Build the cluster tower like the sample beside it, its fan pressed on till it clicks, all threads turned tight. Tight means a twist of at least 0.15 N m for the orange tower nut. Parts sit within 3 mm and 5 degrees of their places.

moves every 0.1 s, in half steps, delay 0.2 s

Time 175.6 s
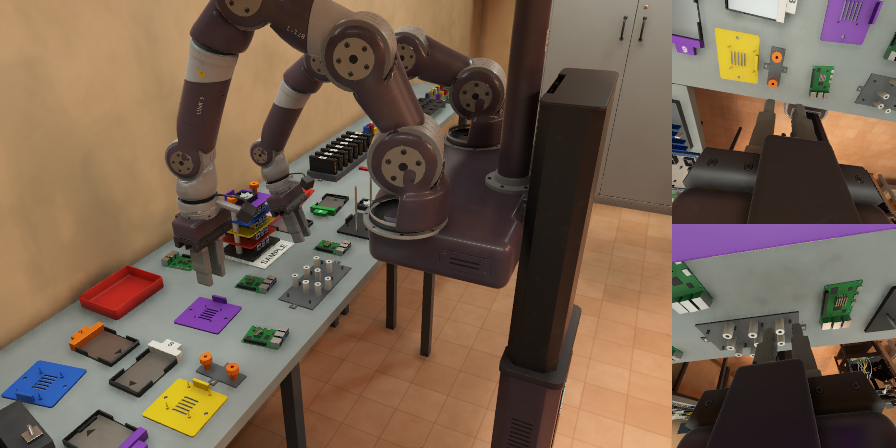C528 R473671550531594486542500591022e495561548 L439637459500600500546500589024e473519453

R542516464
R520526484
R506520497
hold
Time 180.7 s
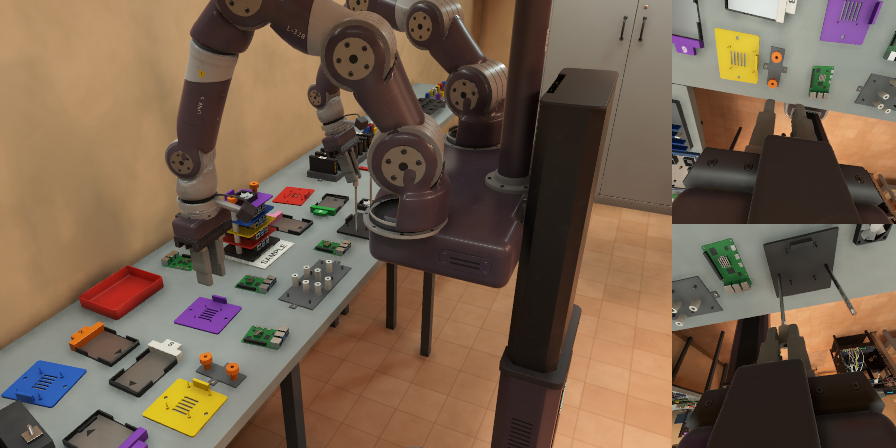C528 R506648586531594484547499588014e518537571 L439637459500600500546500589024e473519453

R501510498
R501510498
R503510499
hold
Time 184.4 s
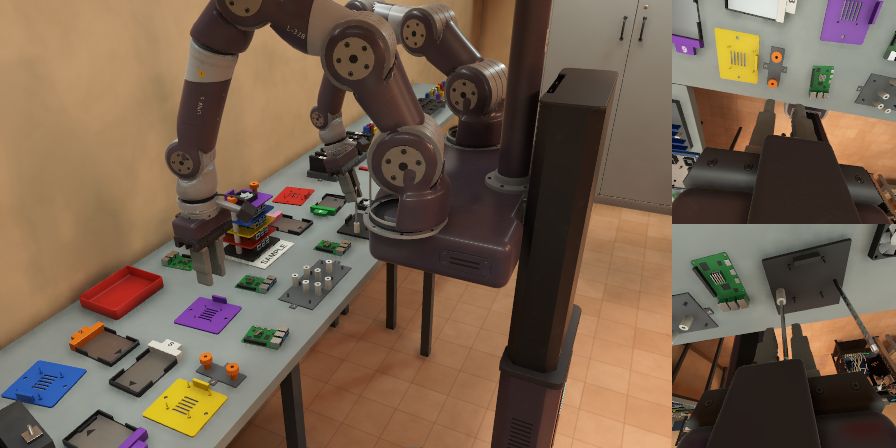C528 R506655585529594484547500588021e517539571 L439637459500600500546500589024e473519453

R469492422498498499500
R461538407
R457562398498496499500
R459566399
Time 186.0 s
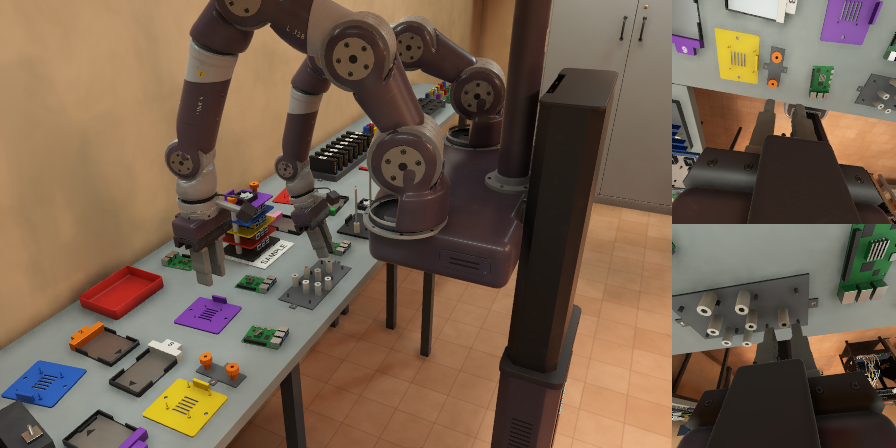C528 R488676539531594485544500590021e496558543 L439637459500600500546500589024e473519453

R503544499
R502532501
R502516501
hold
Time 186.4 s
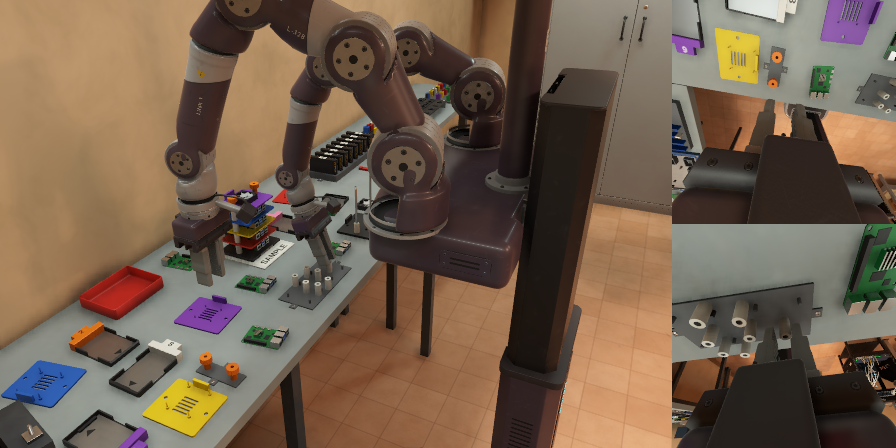C528 R488683539531594485543500590021e495565543 L439637459500600500546500589024e473519453

hold
R503498499
R503500499499500502480
hold
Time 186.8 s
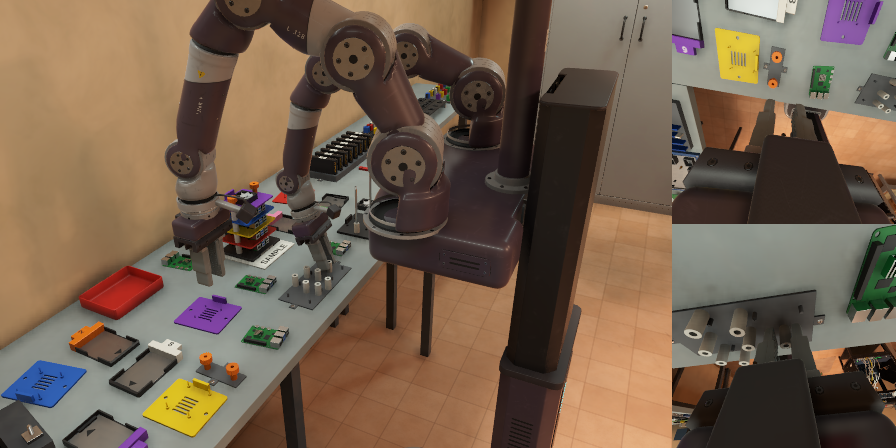C528 R488684539531594485543500590021e495566543 L439637459500600500546500589024e473519453

hold
hold
R502494501
R502466501
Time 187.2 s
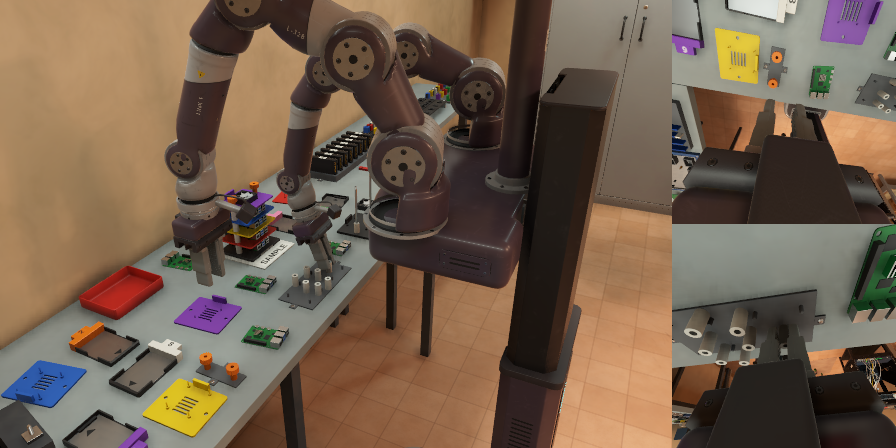C528 R488684539530594485543501590014e495566543 L439637459500600500546500589024e473519453

R502434501
R504400505
R508380511501498498500
R516376529
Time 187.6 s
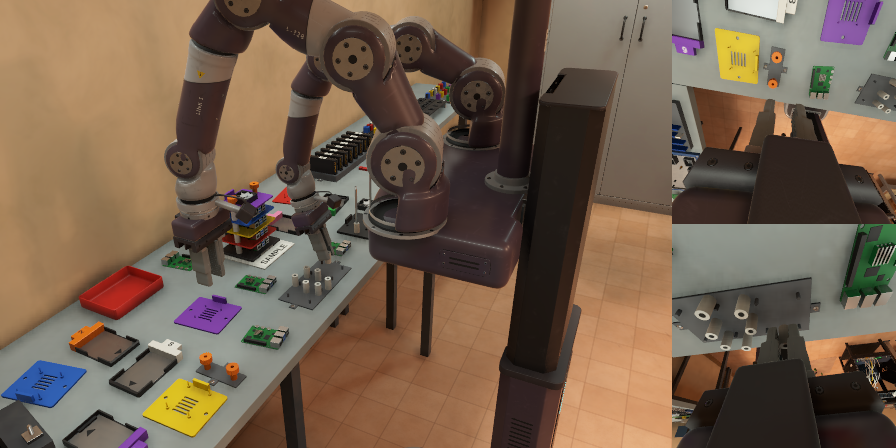C528 R488672539530594485543501590014e498554543 L439637459500600500546500589024e473519453

R525384552499496497500
R535402580499492497500
R542424600501490498500
R551448613501490498500
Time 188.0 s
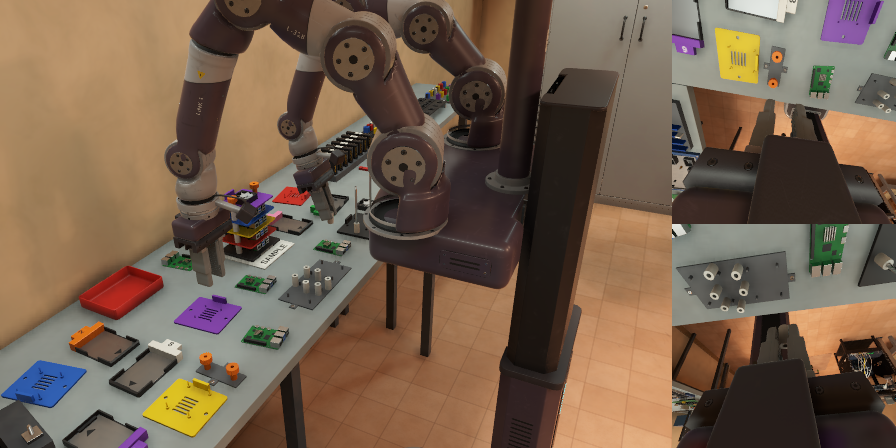C528 R492649549530594486540501591014e507535548 L439637459500600500546500589024e473519453

R553466621501488498500
R554480624501488498500
R554488624504488497500
R554490624504488497500
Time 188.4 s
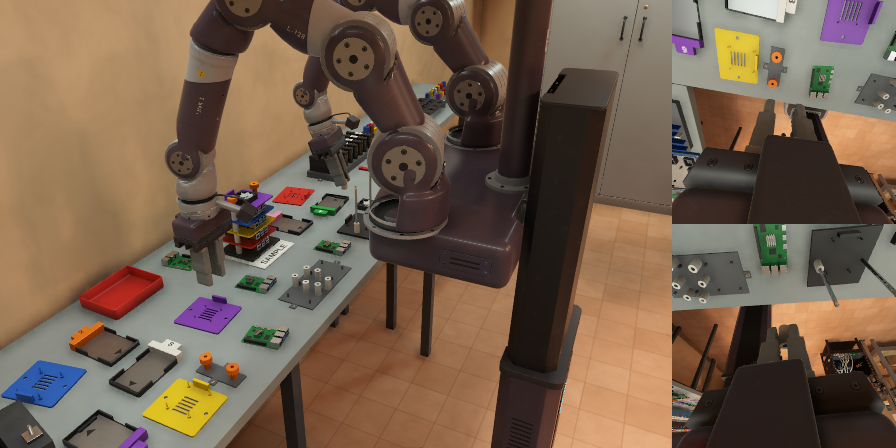C528 R501641574531594487533502594014e517530560 L439637459500600500546500589024e473519453

R554492624503488499500
R549500612501488498500
R542514595501490498500
R528532558503494499500
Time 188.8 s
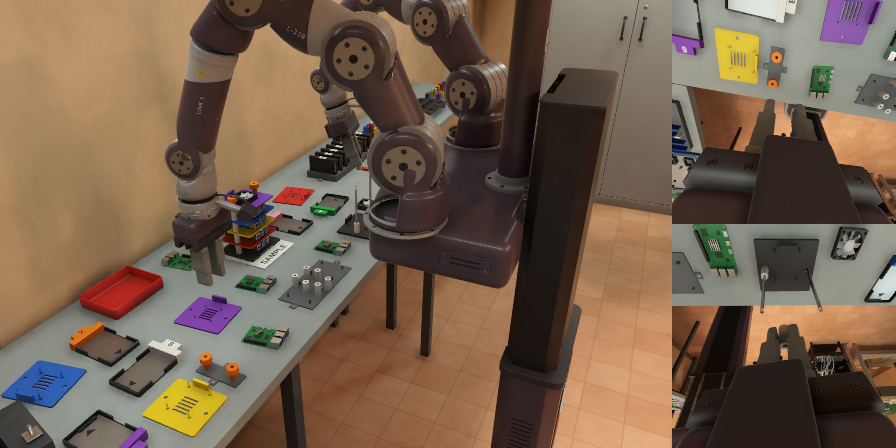C528 R510640598532594490526501597014e524533573 L439637459500600500546500589024e473519453

R512540524
R503528504503498499500
R501512498
hold
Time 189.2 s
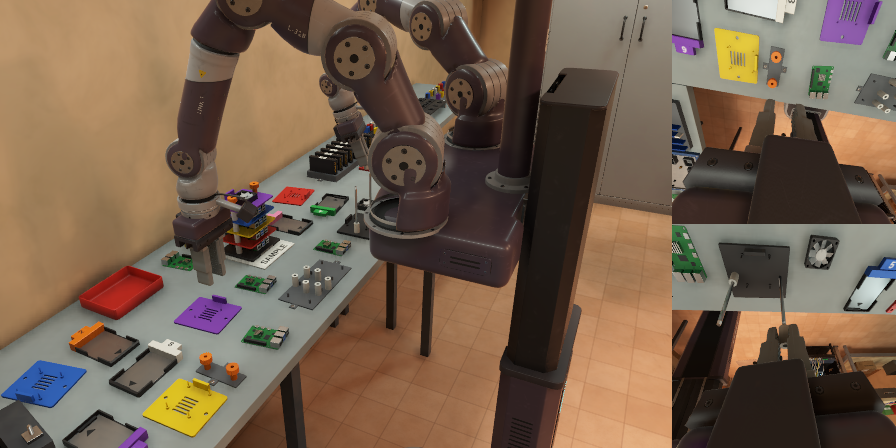C528 R514647606533594492523500597014e524539578 L439637459500600500546500589024e473519453

R503498499
R504498500
R511502497500498500500
R517506493500496500500
